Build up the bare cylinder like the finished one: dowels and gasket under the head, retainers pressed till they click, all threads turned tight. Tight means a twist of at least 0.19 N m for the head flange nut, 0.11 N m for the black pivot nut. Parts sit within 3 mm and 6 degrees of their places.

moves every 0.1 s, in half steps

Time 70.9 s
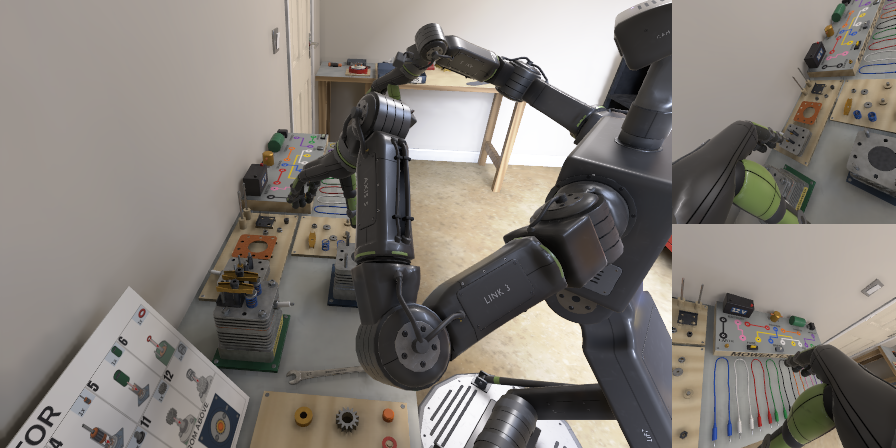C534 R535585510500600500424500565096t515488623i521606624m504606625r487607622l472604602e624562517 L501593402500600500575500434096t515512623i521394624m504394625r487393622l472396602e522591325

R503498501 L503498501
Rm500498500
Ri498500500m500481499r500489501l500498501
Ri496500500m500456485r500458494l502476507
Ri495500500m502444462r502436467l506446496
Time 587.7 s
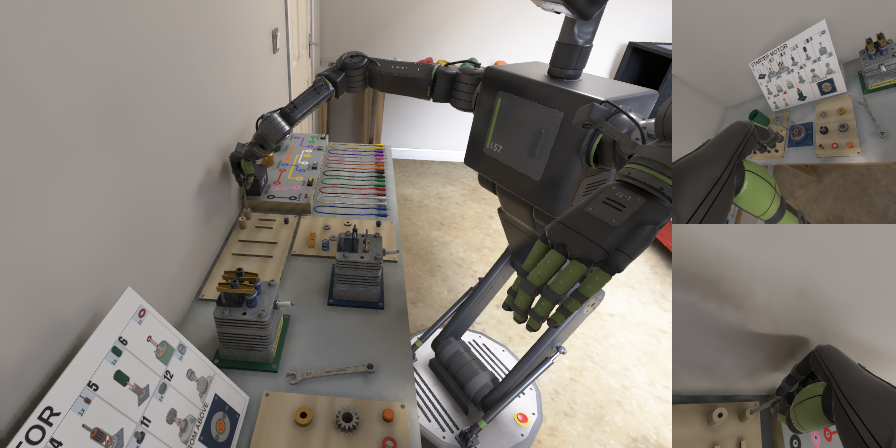C534 R438631496492600505418491556000t515536624i516556626m506544574r490540566l479539559e515561532 L565577335500600501591500542096t515512623i521394624m504394625r487393622l472396602e644575323

Rt500504500i501494500
Rt500501499i500497499
Rt501505498i501494497r500500499
Rt501510496i501491496m500500497r500500497l500500497
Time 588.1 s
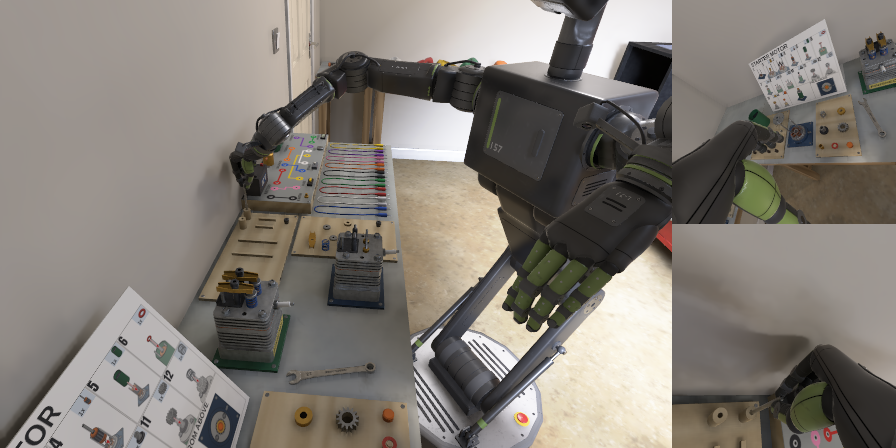C534 R438631496492600505418491556000t515537624i516554625m506544574r490540566l479539559e515561532 L565577335500600501591500542096t515512623i521394624m504394625r487393622l472396602e644575323

Rt501512496i502490496
Rm500500497r500500497l501500497
Rm500500497r500500497l501501498
Rm500500497l501501498
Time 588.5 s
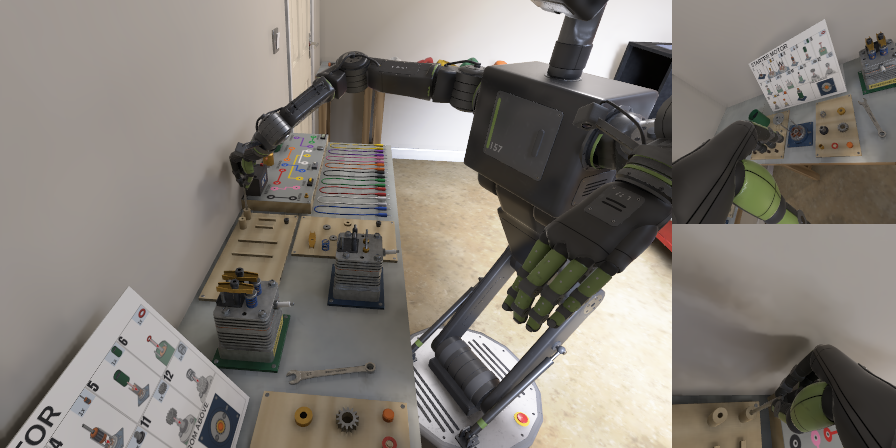C534 R438631496492600505418491556000t515538624i517554625m507544570r491540562l479540555e515561532 L565577335500600501591500542096t515512623i521394624m504394625r487393622l472396602e644575323

R502490500m500500497r500500497l500500498
R502478500m500500497r500500497l500500498
R502468502
R502464502m500500497r499501497l500501498
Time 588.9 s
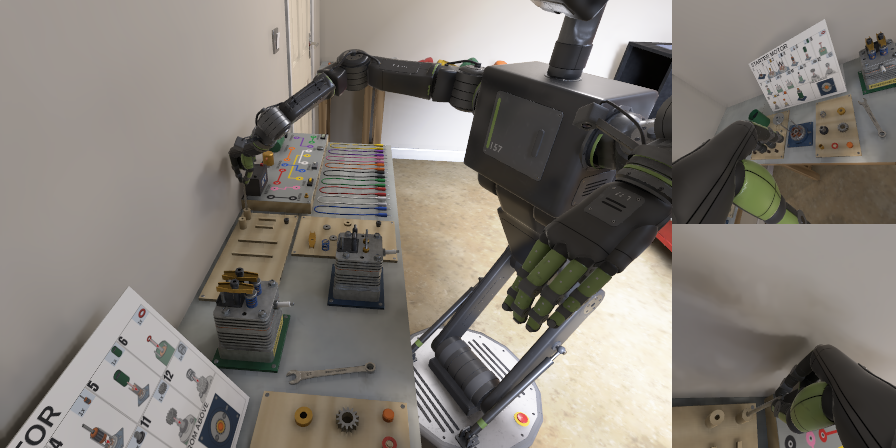C534 R438627496492600505418491556000t515538624i517554625m507544566r491540559l479540553e516560532 L565577335500600501591500542096t515512623i521394624m504394625r487393622l472396602e644575323

R502464500
R502466500t502510497m500500497
R500466502
R500466502m500501498r500502499l500501499
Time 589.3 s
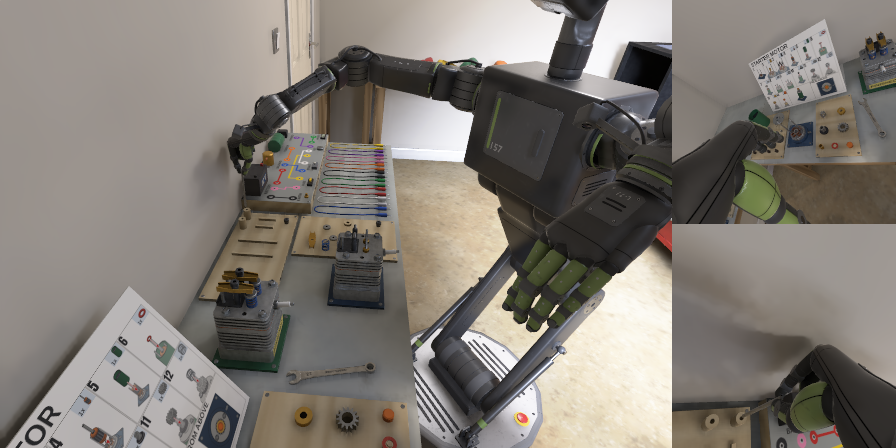C534 R438620496492600505418491556000t516538624i517554625m507544563r490541557l479541552e516558534 L565577335500600501591500542096t515512623i521394624m504394625r487393622l472396602e644575323

R502474502
R502486500
Re498492494
R502498500
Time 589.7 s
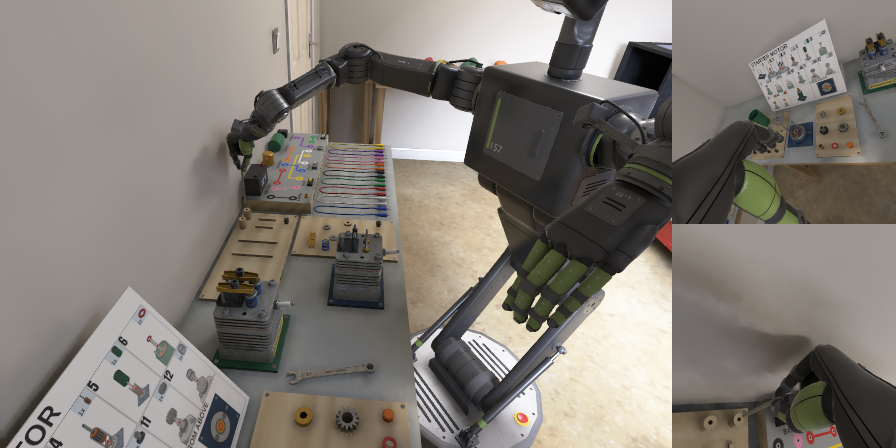C534 R438617496492600505418491556000t516538624i517554625m507545562r490542556l478542551e517556534 L565577335500600501591500542096t515512623i521394624m504394625r487393622l472396602e644575323

hold
hold
R504482500500498500500
R510468496500494500500
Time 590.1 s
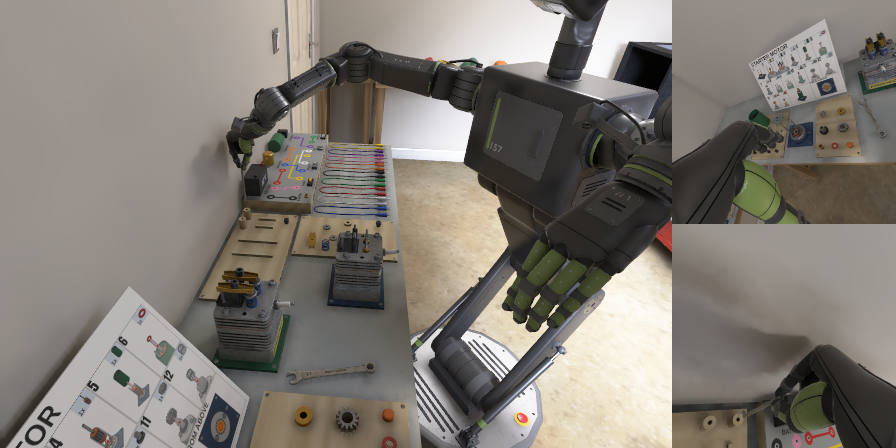C534 R438615496492600505417491555000t516538624i517554625m507545562r490542556l478542551e517555534 L565577335500600501591500542096t515512623i521394624m504394625r487393622l472396602e644575323

R523466481500480500500
R537470469500462500500
R549474458500450500500
R554480452500444500500
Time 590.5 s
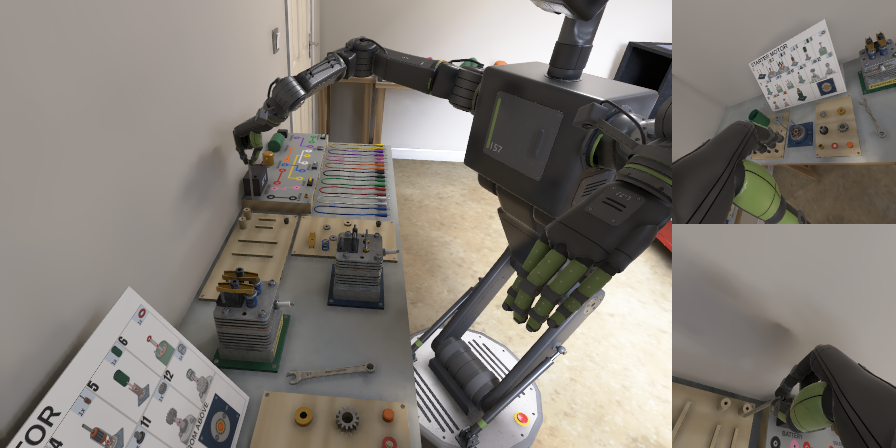C534 R447609488491600503404490528000t516538624i517554625m507545562r490542556l478542551e521554541 L565577335500600501591500542096t515512623i521394624m504394625r487393622l472396602e644575323

R556482448500442500500e525494537
R558484448500440500500e525494535
R558482448500440500500
R556482448498440500500
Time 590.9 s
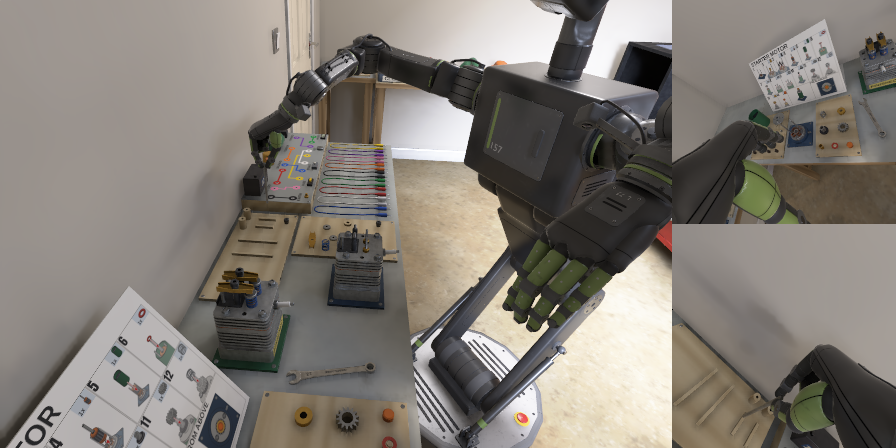C534 R459606476490599499402490483000t516538624i517554625m507545562r490542556l478542551e526553548 L565577335500600501591500542096t515512623i521394624m504394625r487393622l472396602e644575323

R556482450498440500500
R558482450500440500500
R556482450500442500500
R556482448500440500500
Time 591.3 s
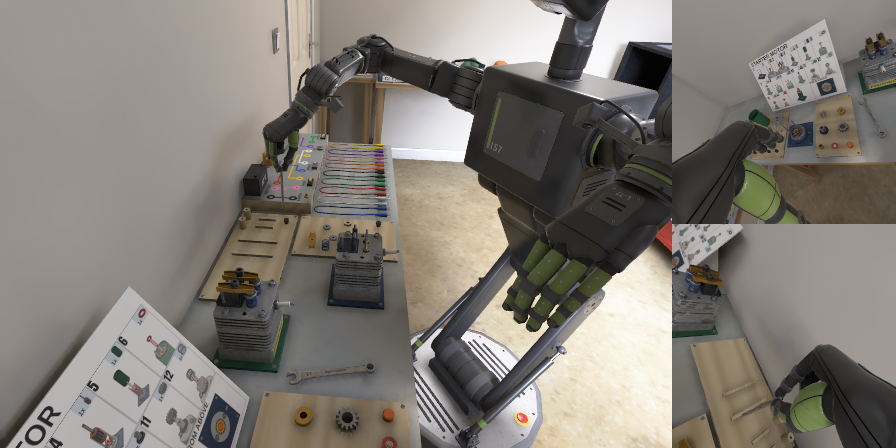C534 R471602465491599495419489442000t516538624i517554625m507545562r490542556l478542551e529554552 L565577335500600501591500542096t515512623i521394624m504394625r487393622l472396602e644575323

R556482448500440500500e498492496
R558480448500440500500e494488490
R556480450500440500500e489490484
R556482450500440500500
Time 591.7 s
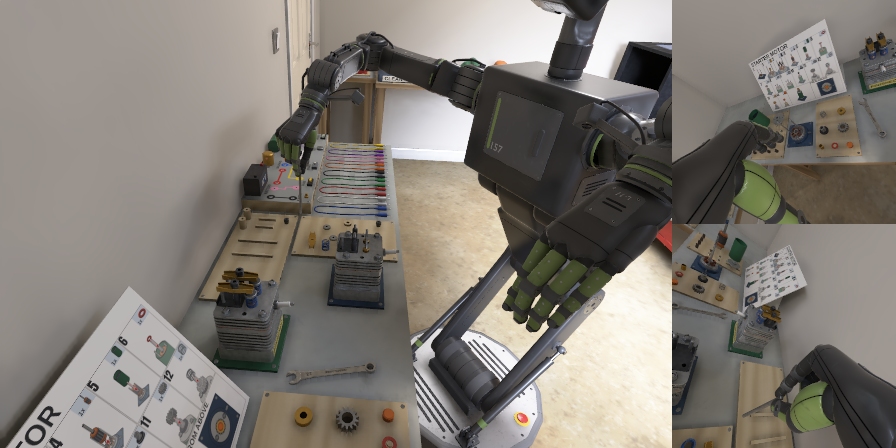C534 R484599453493599492453490412000t516538624i517554625m507545562r490542556l478542551e527552550 L565577335500600501591500542096t515512623i521394624m504394625r487393622l472396602e644575323

R556482450500440500500
R556482450500440500500
R556482448500440500500
R556482448500440500500
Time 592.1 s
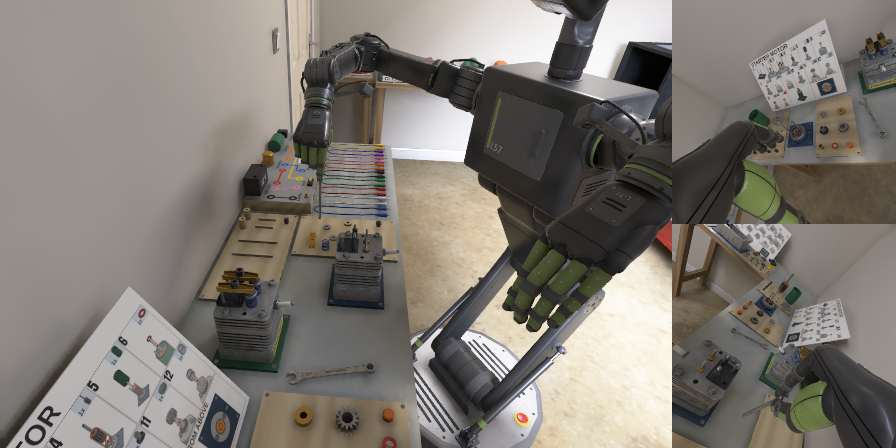C534 R496595442497599490496490401000t516538624i517554625m507545562r490542556l478542551e523552543 L565577335500600501591500542096t515512623i521394624m504394625r487393622l472396602e644575323

R556482448500440500500e470494449
R554486452500442500500
R547498458500450502500
R533514471500466500500
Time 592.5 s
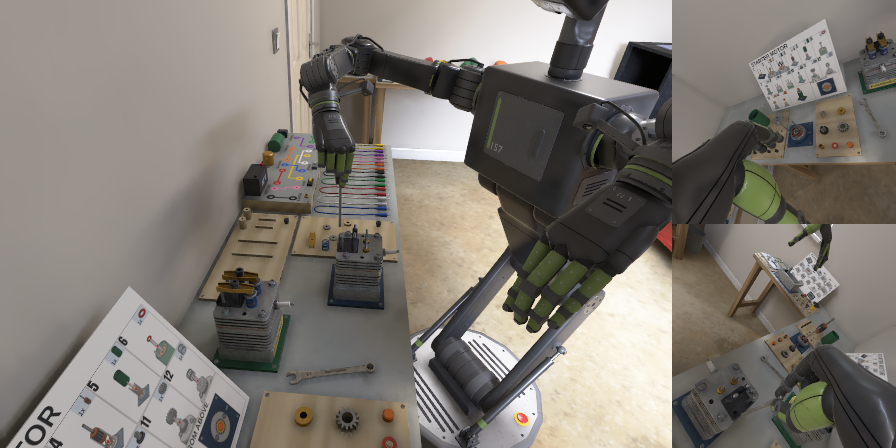C534 R507594432500600490535491407000t516538624i517554625m507545562r490542556l478542551e516551532 L565577334500600501591500542096t515512623i521394624m504394625r487393622l472396602e644575323

R518524487500482500500
R506528498
R502518504
hold
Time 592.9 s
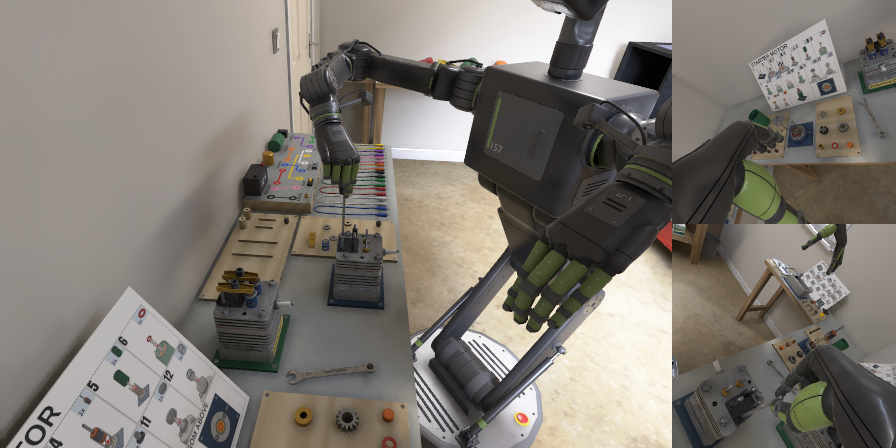C534 R508599431501600491540491409000t516538624i517554625m507545562r490542556l478542551e515554529 L565577335500600501591500542096t515512623i521394624m504394625r487393622l472396602e644575323

hold
hold
R502502502
R502506502
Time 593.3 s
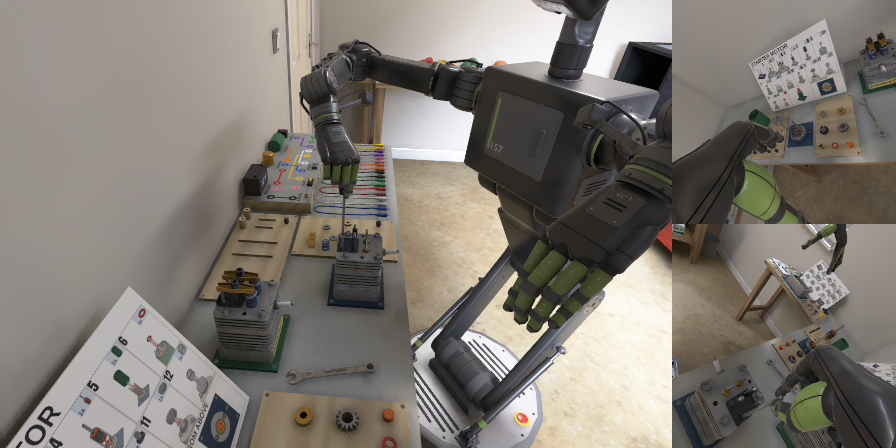C534 R508599431501600491539491408000t516538624i517554625m507545562r490542556l478542551e515554529 L565577334500600501591500542096t515512623i521394624m504394625r487393622l472396602e644575323

R502508504
R502508504
R502506504
R502506502
